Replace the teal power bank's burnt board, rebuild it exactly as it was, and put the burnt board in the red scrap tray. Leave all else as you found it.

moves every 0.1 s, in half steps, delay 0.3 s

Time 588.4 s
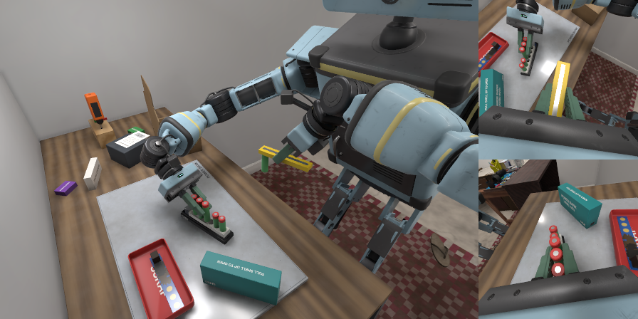C535 R477630373566555449439500421018e483595464 L524594380455582535561500579024e582552292

R504506499
R502508500
R500510500
R500510500
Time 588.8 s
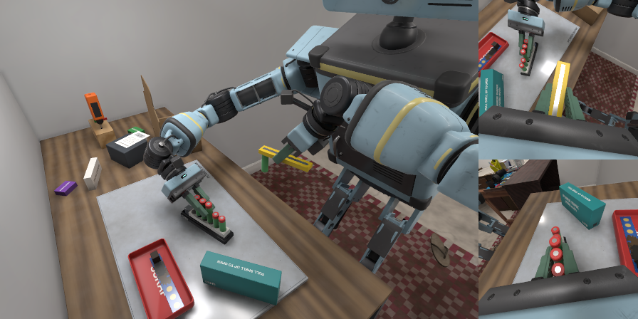C535 R479631372566555449439500421018e484596465 L524594380455582535561500579024e582552292

R500510500
R500510500
R500510500
R500510500
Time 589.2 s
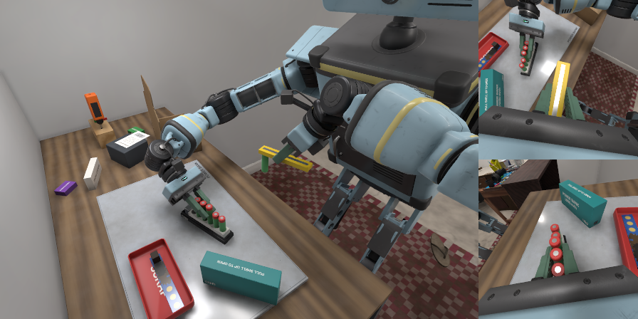C535 R479634372566555449439500421018e484597465 L524594380455582535561500579024e582552292

R500512500
R500510500
R500508500
hold
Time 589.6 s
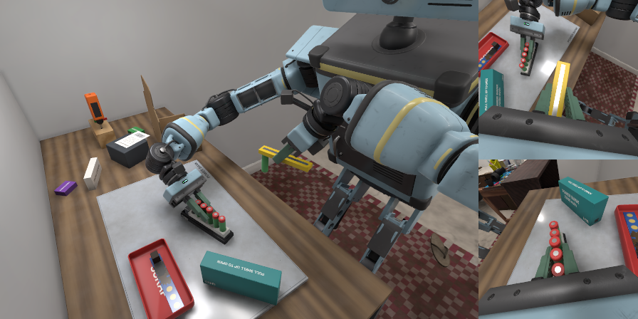C535 R479636372566555449439500421018e484598464 L524594380455582535561500579024e582552292

hold
R500500500500500500514
hold
hold
hold
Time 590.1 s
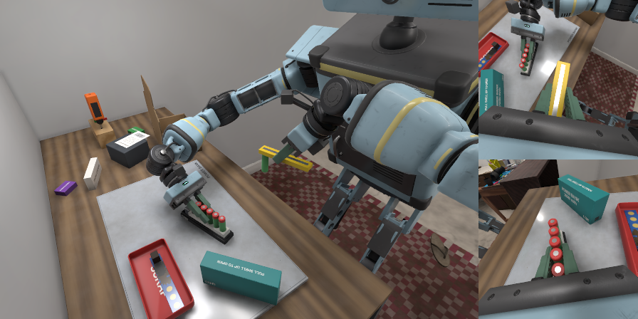C535 R479637372566555449439500421018e485598464 L524594380455582535561500579024e582552292

R500496500
R500470500
R500442500 L498502500
R500428500 L484512501
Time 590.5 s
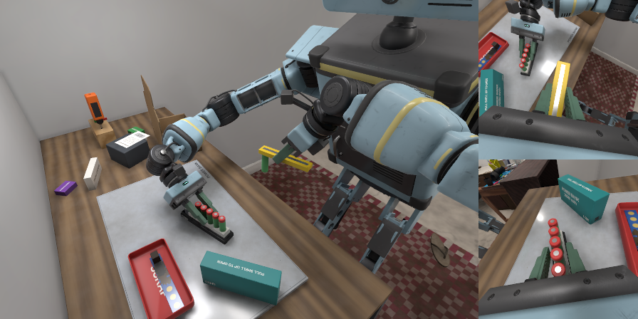C535 R479637372566555449439500421032e485598464 L524594380455582535561500579024e582552292

R497434505500500500540 L464524502
R475460523503500504540 L442538504
R451486545505500507535e491470518 L426550505
R436500562508500511500 L418556506
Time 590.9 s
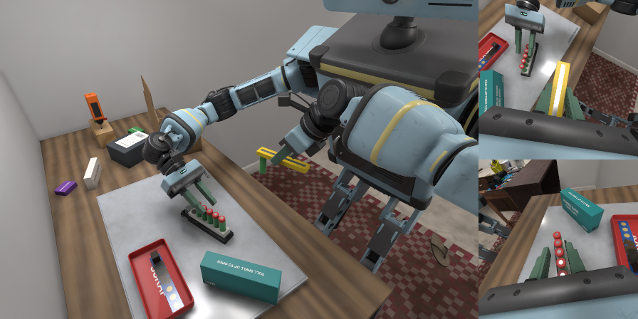C535 R479624373566555449439500421042e483593466 L520596380455582535561500579024e581554293

R425500570510500512500 L418554506
R425502572510500512500 L418556506
R428500567510500510500 L417554502
R444502554508500509500 L419552500
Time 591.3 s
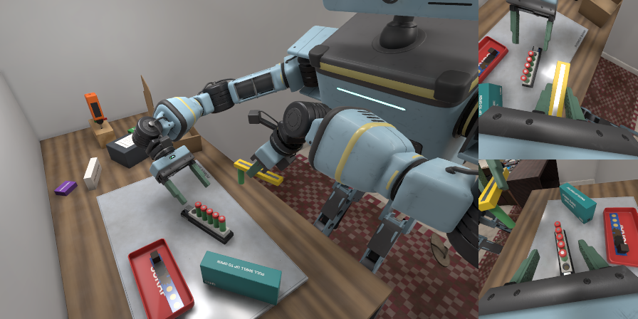C535 R466622385562563452439500421077e481587470 L503608382455582535562500579024e573562299

R464500537505500507500 L424546495e470524540
R481500520 L432538492
L443528488
L453520484
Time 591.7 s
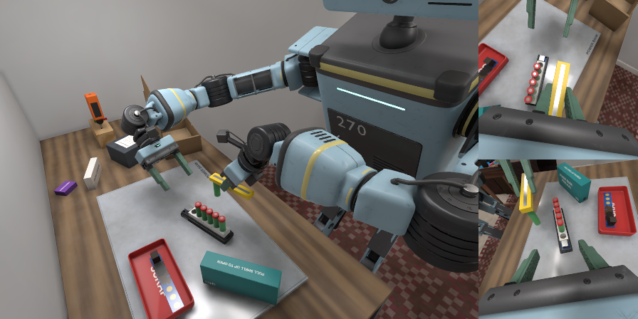C535 R454622396557569456439500421077e480583472 L486619381455582535562500579024e566569308

L463514484
L478508490
hold
hold
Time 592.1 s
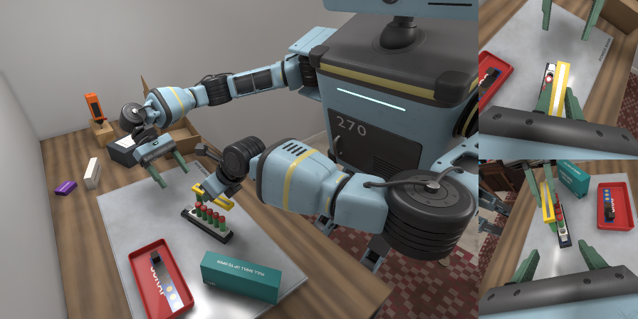C535 R453622397557570456439500421077e480583472 L476625378455582535562500579024e563572314

hold
hold
hold
hold
L500500498
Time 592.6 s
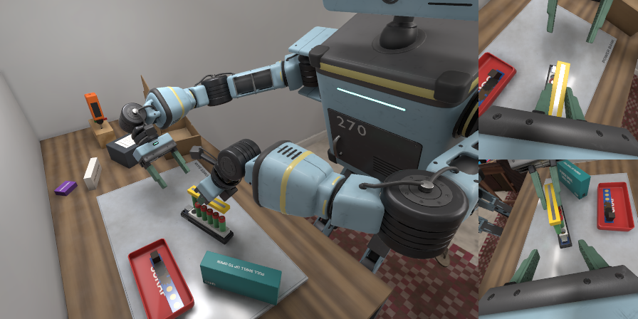C535 R453622397557570456439500421077e480583472 L475625378455582535561500579024e562573314

L497500494
L496500490
L496500490
L496502490
L497502492
L497504494
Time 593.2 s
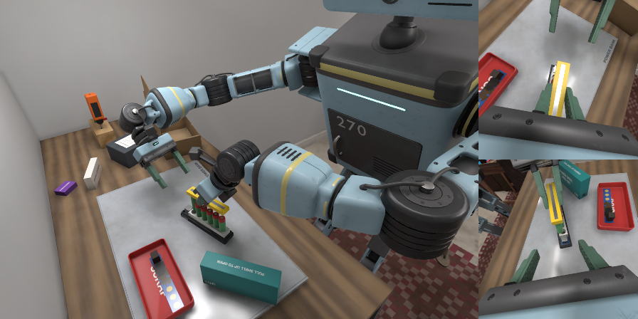C535 R453622397557570456439500421077e480583472 L474625376455582535561500579024e563573314

L498508498
L500510500
L500510500
L500510500
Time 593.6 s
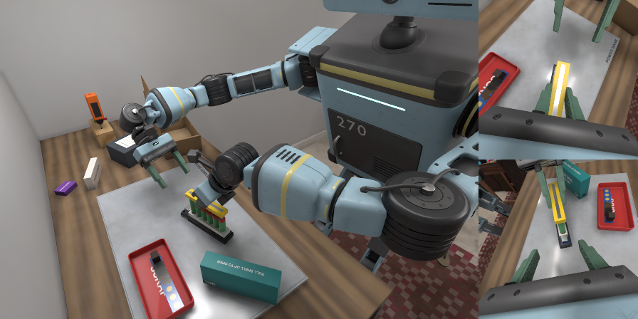C535 R453622397557570456439500421077e480583472 L473626375455582535561500579024e563574314

L500510500
L500510500
L500510500
L500510500
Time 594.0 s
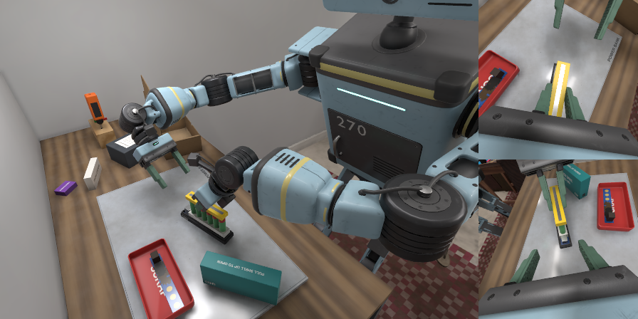C535 R453622397557570456439500421077e480583472 L474628375455582535561500579024e563575314

L500510500
L500510500
L500510500
L500506500
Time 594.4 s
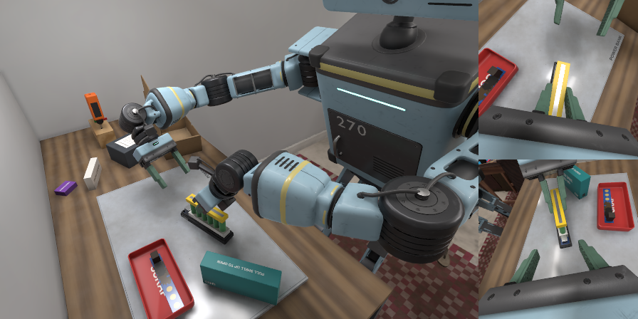C535 R453622397557570456439500421077e480583472 L474631375455582535561500579024e563576314

hold
L500504500500498500500
hold
hold
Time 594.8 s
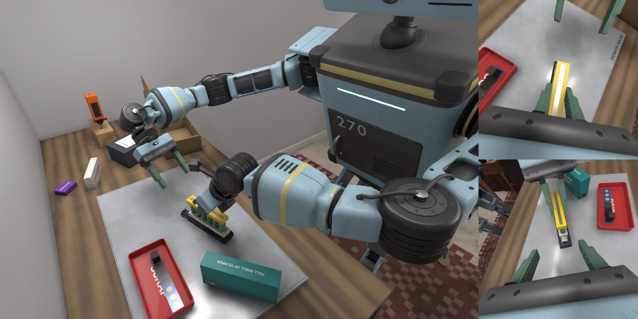C535 R453622397557570456439500421077e480583472 L473632375454582535561500579024e563577315

hold
L500500500
hold
hold
R500500500
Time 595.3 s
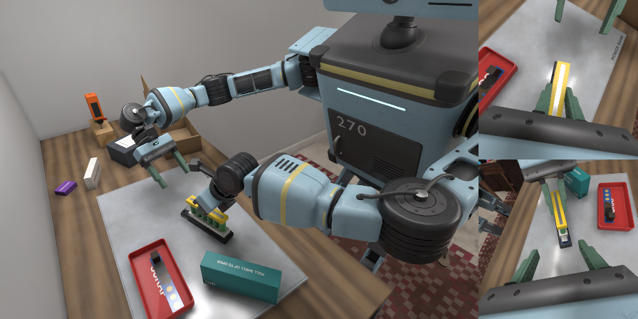C535 R453622397557570456439500421077e480583472 L473632375454582535561500579024e563577315

L500500500500500500522
hold
hold
hold
L500488500
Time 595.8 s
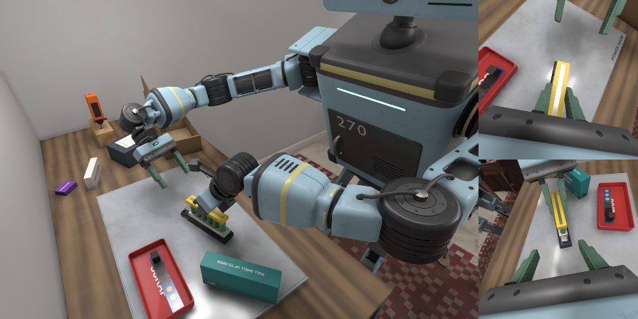C535 R453622397557570456439500421077e480583472 L473632375454582535561500579040e563577315

L500458500
L506444489500498500518
L521468460500492498500
L537498431497486496500
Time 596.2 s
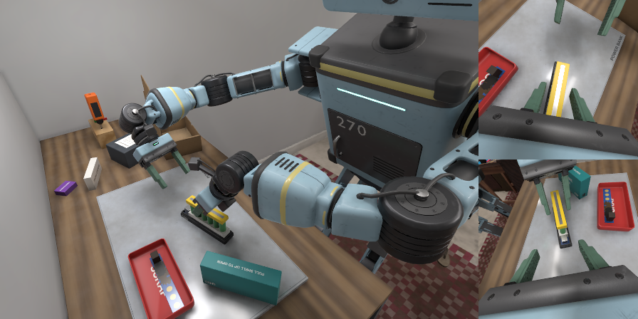C535 R453622397557570456439500421077e480583472 L473628375454582535561500579046e563575314

L547510409497480496500
L552510402497478494500
L554512399499478494500
L552510400499478494500e563490442
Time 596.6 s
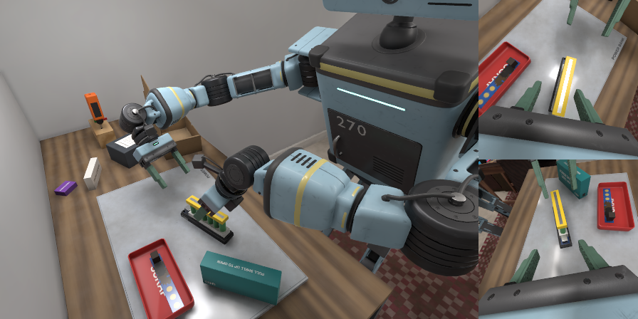C535 R453622397557569456439500421077e480583472 L480624362452583529553501585064e570572303

L552512402497478494500e562488449
L545508411497482494500
L535508435499486496500
L521504460500490498500
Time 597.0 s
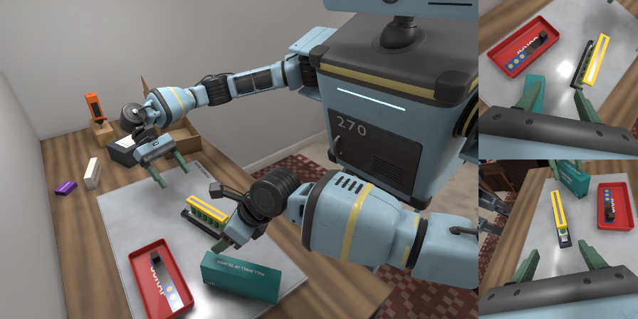C535 R453622397557570456439500421077e480583472 L492627341452585520538500593064e584570291

L511504480
hold
hold
hold
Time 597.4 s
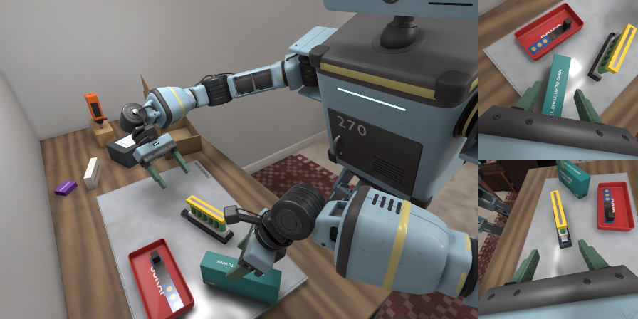C535 R453622397557570456439500421077e480583472 L497628331452586516531500595064e591570286

hold
L498514500
L498530500
L500544500500500498500
L500546500
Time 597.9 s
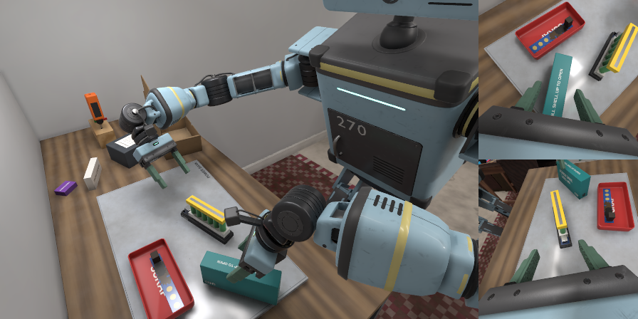C535 R453622397557570456439500421077e480583472 L497629331452586516531500595064e591571286

L500542500
L500534500
L500520500
hold
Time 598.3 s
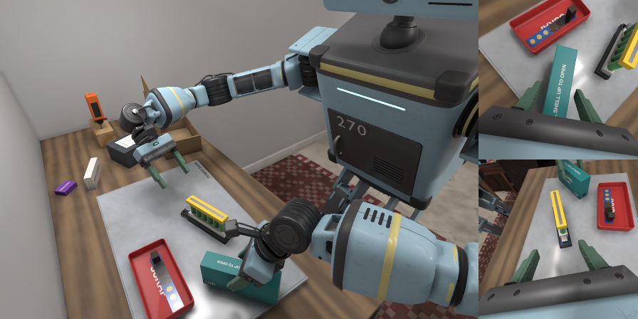C535 R453622397557570456439500421077e480583472 L497638331453587515531500595064e590576287

hold
L500498500498500500465
hold
L498500500500500500500
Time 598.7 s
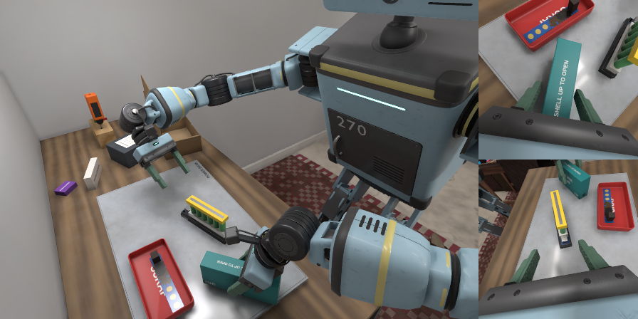C535 R453622397557570456439500421077e480583472 L497641331453587515531500595064e590577288

hold
hold
L500500500
hold
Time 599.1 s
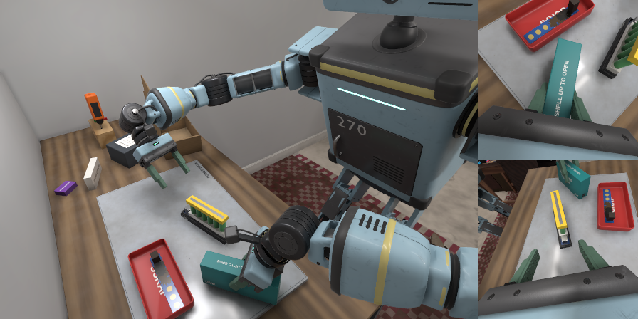C535 R453622397557570456439500421077e480583472 L497641331453587515531500595038e590577288

hold
L500476500e499480496
L500452500
L500440500
L502444500
L500442500
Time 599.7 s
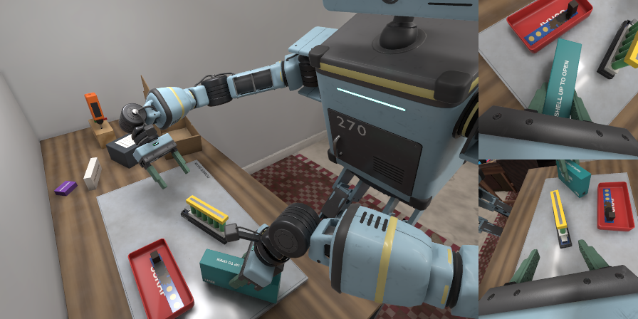C535 R453622397557570456439500421077e480583472 L497635331452587515531501595038e590573287

L500444500
L500442502
L499448506
L483468531500506500500
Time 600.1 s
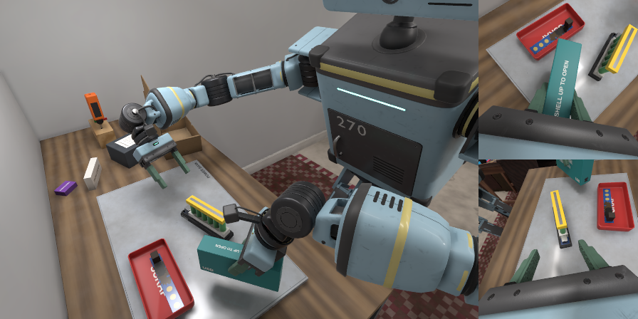C535 R453622397557570456439500421077e480583472 L497623331452587515531500595038e590568286

L464492563500514500500e449492533
L452504585500520500500e431498548
L446504599500522500500
L447504603500522500500
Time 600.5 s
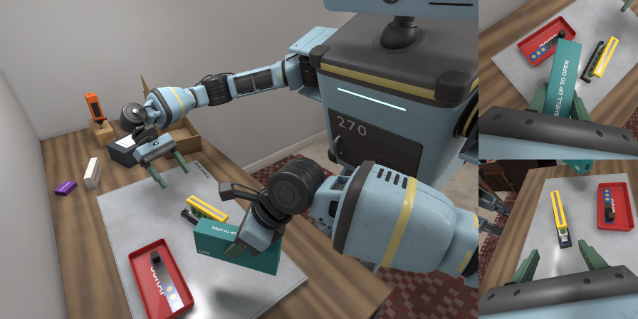C535 R453622397557570456439500421077e480583472 L493616337454587517535500594038e585564289

L445502603500522502500
L446504601500520502500
L449504594500520500500
L460502576500516500500
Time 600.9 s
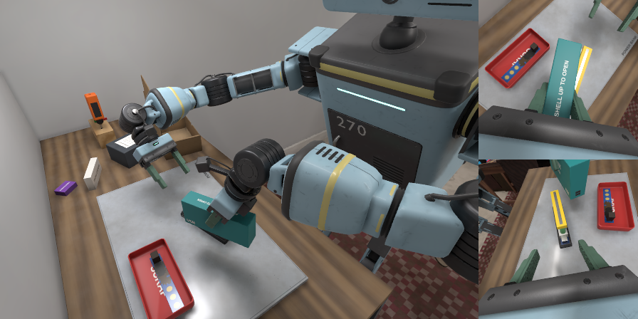C535 R453622397557570456439500421077e480583472 L482617359457587525550500586038e570566303

L472502550500510502500
L486502525500506502500
hold
hold
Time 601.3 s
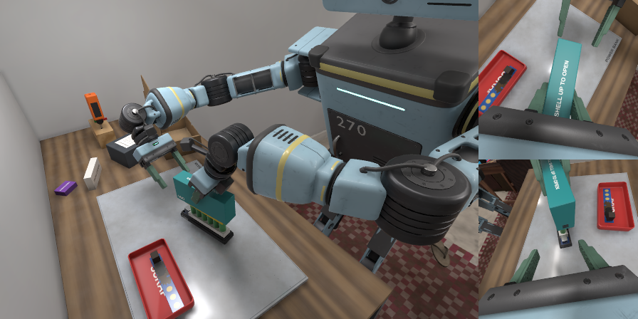C535 R453622397557570456439500421077e480583472 L473618375460587530560500580038e560567318

hold
hold
hold
hold
L500506500
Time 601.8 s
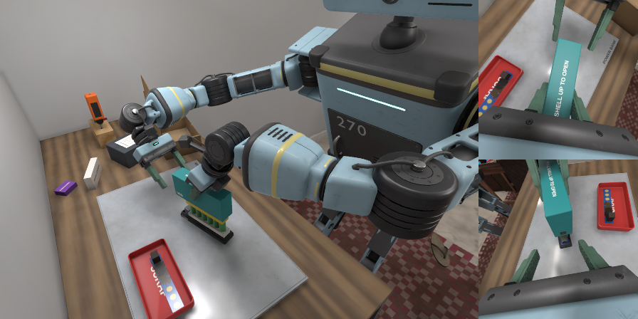C535 R453622397557570456439500421077e480583472 L472618376460587530561500579038e559568318

L502514500502500500500
L500528500
L500540498
L500548500
L500550502
L498546502
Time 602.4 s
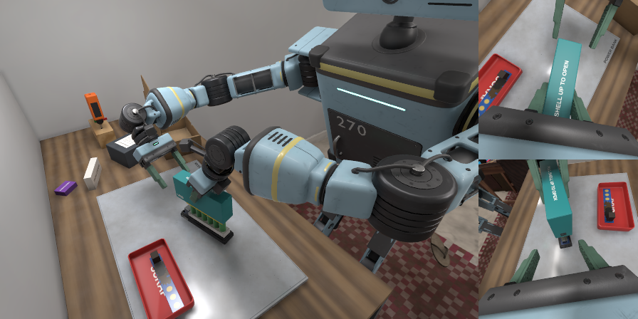C535 R453622397557570456439500421077e480583472 L472622376460586531561500579038e560571319

L498538500
L500522498
hold
hold
